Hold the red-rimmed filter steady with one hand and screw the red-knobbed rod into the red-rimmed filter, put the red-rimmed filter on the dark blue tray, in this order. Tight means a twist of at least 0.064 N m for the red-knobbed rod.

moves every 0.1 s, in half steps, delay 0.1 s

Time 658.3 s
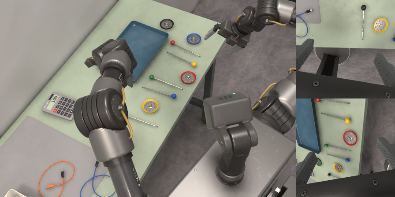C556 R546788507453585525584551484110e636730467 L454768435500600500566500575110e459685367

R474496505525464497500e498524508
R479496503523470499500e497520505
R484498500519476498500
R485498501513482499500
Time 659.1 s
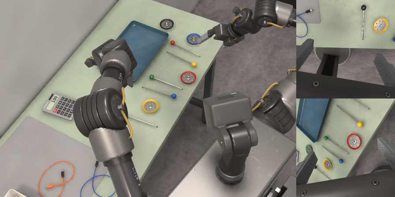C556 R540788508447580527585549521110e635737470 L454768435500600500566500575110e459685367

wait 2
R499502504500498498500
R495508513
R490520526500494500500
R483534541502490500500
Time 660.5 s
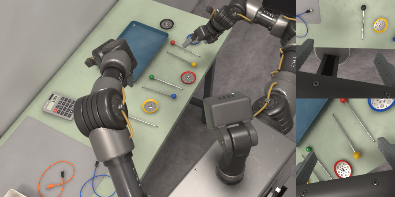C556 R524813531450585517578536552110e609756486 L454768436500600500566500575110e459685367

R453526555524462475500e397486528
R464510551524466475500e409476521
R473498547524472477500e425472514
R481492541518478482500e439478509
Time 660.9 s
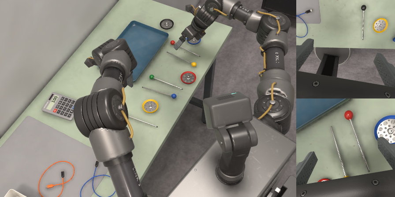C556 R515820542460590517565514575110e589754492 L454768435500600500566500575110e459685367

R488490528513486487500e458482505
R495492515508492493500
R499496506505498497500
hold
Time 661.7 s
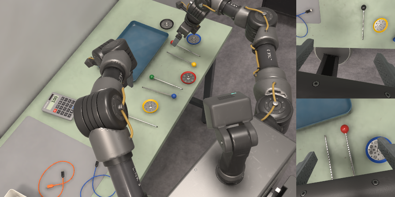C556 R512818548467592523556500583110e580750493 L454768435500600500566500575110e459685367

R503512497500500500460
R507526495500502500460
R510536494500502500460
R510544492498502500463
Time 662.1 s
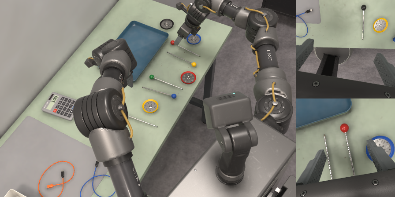C556 R512820548467592523557500582067e581751493 L454768435500600500566500575110e459685367

R510544494
R510544494500502500500
R507540495
R503534497
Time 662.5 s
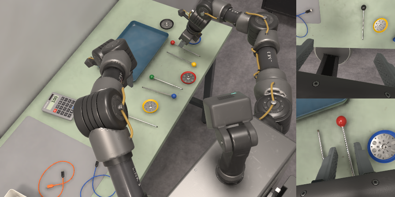C556 R514828547468592522557500582030e582755492 L454768435500600500566500575110e459685367

R500530498
R498522500
R500516500
hold
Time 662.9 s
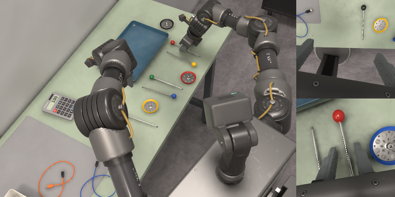C556 R515836547468592523558500582030e582758492 L454768435500600500566500575110e459685367

hold
hold
R500498498500500500470
hold
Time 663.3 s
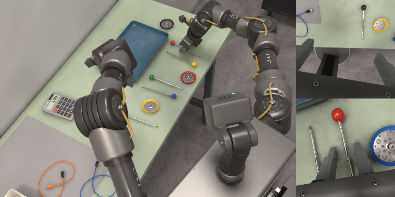C556 R515837547468592523558500582030e582759492 L454768435500600500566500575110e459685367

R500500500
hold
hold
hold
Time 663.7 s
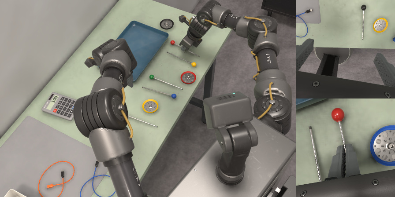C556 R515836547468592523558500582003e582759492 L454768435500600500566500575110e459685367

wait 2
R500490500 L502500498500488500500
R498476498 L503500495500472500460
R495458487503496505500 L507498489500448500460
R489448469504490509500 L509498486500426500460
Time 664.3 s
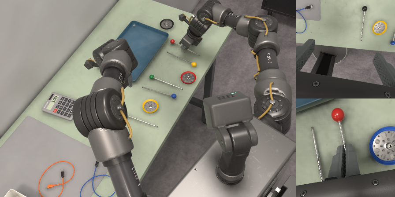C556 R514834546468592523558500582003e583758492 L455768435500600500556500583099e459685367

R477444439508482518500 L515498481500404500460
R469448411513474525500 L515500479500392500468
R460456387515466532500 L515500479500386500500
R454462373516460538500 L515498479500386500500
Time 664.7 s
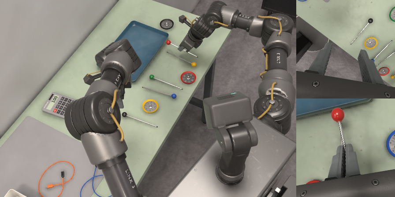C556 R510824533453585524546500589003e595756490 L457768432500600500494500600045e454686366

R452464364513458542500 L515500479500386500500
R453464361511458543500 L515498479500386500500e477508493
R454462359506458544500 L515500479500386500500e483504492
R454464357504458546500 L515498481500386500500e488498489
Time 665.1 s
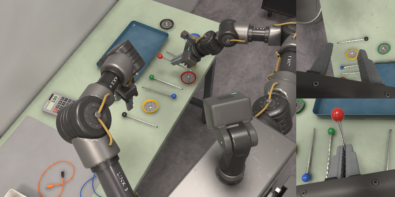C556 R502817511430570517524500597003e610757485 L460768428500600500432500574045e448689365

R456464359502460546500 L515500479500386500500e490494490
R456462357500460545500 L515500479500386500500e490496490
R460462358498460545500e492524500 L515500481500386500500e492494488
R460462358494458546500 L515498481500386498500e492494490
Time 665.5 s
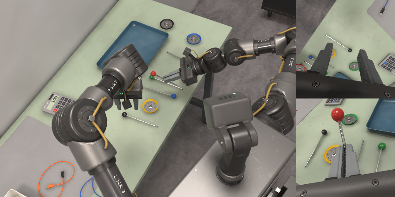C556 R492809480410542493493501600003e615760482 L463768423500600500400500495045e446688363

R460462356490458545500 L515498479500384500500e494492489
R462462356488458543500 L515500479500384500500e494492489
R466462357485460542500 L515500481500386500500e494494490
R468462358483460541500 L515498481500386498500e494494489
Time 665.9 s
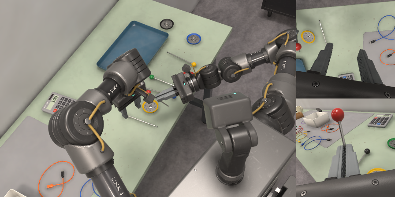C556 R484801451407513466465501594003e609767484 L466767419499600500433500425045e445687361

R468462360479460538500 L515500479500386498500e492498490
R469462362478460536500 L515498479498386500500e492500492
R471464371478462534500 L515498479498386500500e493496492
R477470384479466530500 L513500478500386500500e491500494
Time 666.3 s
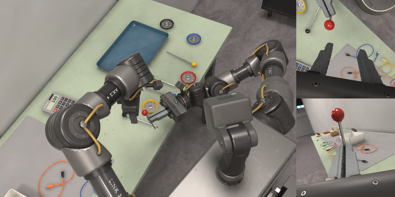C556 R478794424420484442441501581003e594782484 L469767416500600500505500400045e443686359

R483476412483474523500 L515500479500386500500e494494489
R491484441489482514500 L515500479500386500500e493498492
R494490470494492507500 L517498479500386500500e498494491
L516498481500390500500e496494491
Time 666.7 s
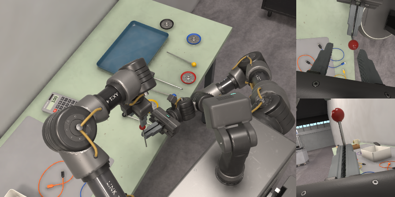C556 R474789408434467433429500570003e579793481 L472767411500600500574501433045e442685357

L514498483500404498500e495498495
R502500500500500500500 L509500486500422498500e490506498
L506500491498448498500
L503500495498470500500
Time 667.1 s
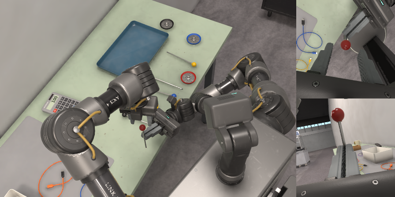C556 R474789407434466433428500570003e578794480 L475767408500600500599500488045e441685356

L502500498500488500500
L502500498500496500500
hold
hold
hold
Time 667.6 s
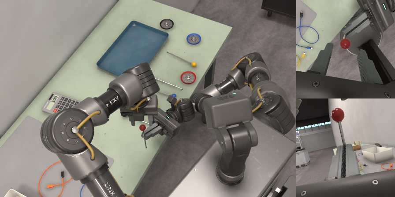C556 R474789407434466433428500570003e578794480 L475767408500600500600500497045e440686356

L500510500500500500489
L500522500
L498540500
L498550500
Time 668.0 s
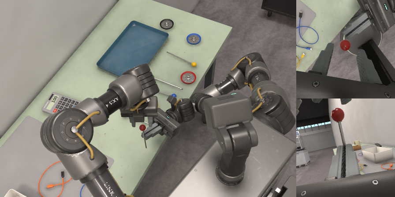C556 R475789407434466433428500570003e578794480 L475770408500600500600500497036e440687357

R498500500 L498548502
L500536500
L500520500
L500508500
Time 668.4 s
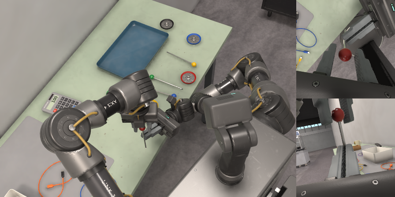C556 R474789408434466433428500570003e578794480 L475778408500600500600500497034e437692360

hold
hold
L498500498500500500466
hold
L500500500
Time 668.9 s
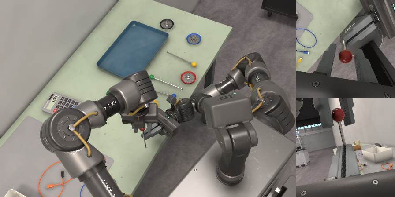C556 R474789407434466433428500570003e578794480 L474779408500600500600500497034e437693361

hold
hold
hold
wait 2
R500500498500500500518
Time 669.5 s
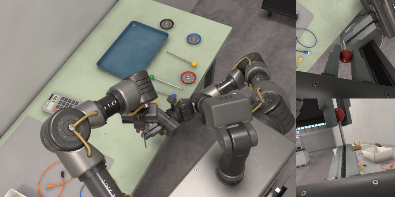C556 R474789408434466433429500570003e578794480 L475779408500600500600500497020e437693361

hold
hold
hold
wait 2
R507500508
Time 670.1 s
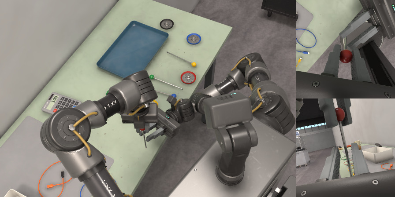C556 R474789407434466433428500570021e578795480 L475779408500600500600500497020e437693361

R516500518500500500540
R531502536502500498540
R542506552503502497540
R551514577507504489540
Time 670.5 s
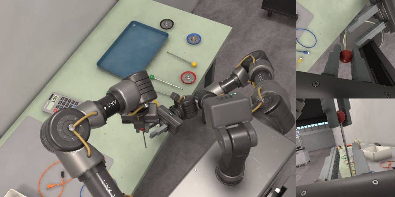C556 R478790412434467433429500570031e582792481 L474779408500600500600500497020e437693361

R555524594510508484540
R554532608517512477531
R552540616520512474500
R551542622521514470500
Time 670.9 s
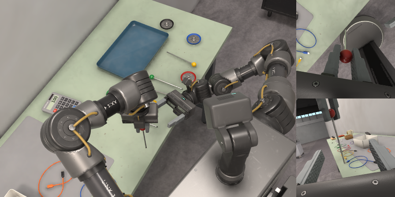C556 R488794428428478434432502574082e599781483 L475779408500600500600500497020e437693361

R552546626521514468500
R552546624521516468500
R552546624521516470500
R554546627521516470500
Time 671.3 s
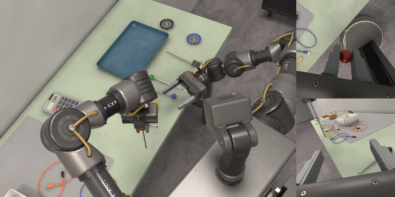C556 R498803453420504440441505580084e613767482 L475779408500600500600500497020e437693361

R554546627521514468500
R554546627523514468500
R554544625523514468500
R553544620521514470500
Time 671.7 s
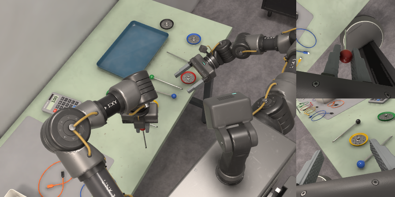C556 R509812478418529451450504587084e619759481 L475779408500600500600500497020e437693361

R549540613519514471500
R539534593518512475500e485484511
R528524568512508482500e486490507
R515514536508504490500e490494506
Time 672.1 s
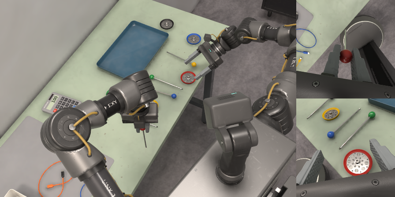C556 R520820502422551465460501591084e618756481 L475779408500600500600500497020e437693361

hold
R500500500
hold
hold
R500500500
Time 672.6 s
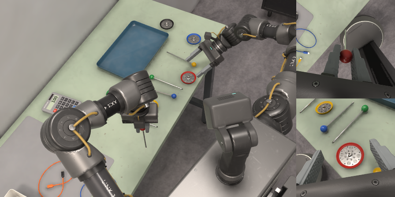C556 R522822505423555467461500592084e617756482 L475779408500600500600500497020e437693361

hold
R495508497
R489520495
R479536491
R475548490
R477548491
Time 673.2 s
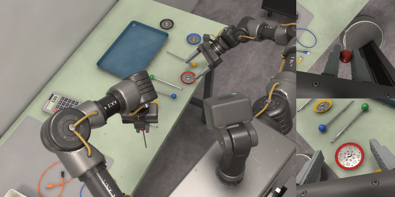C556 R520825504423555467461500592084e615757483 L475779408500600500600500497020e437693361

R487542495500502500500
R495530497
R498522498
hold
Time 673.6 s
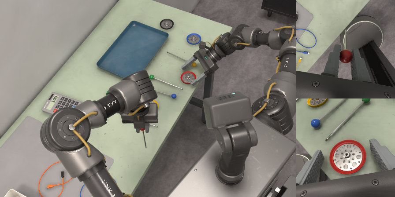C556 R516833503423554467461500592084e611761484 L474779408500600500600500497020e437693361

R500504500
hold
R500500500500500500460
R500500498500500500460
R500500498500500500460
hold
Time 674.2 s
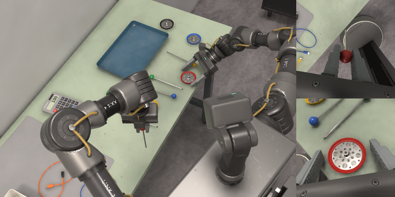C556 R516835503423554467461500592084e610762484 L475779408500600500600500497020e437693361

hold
R500498500500500500460
R500498500500500500460
R500500500500500500490
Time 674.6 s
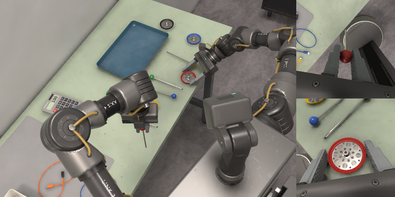C556 R516835503423554467461500592066e611762484 L475779408500600500600500497020e437693361

R500500500500500500490
R500500500500500500490
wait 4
R500488498
R498476498
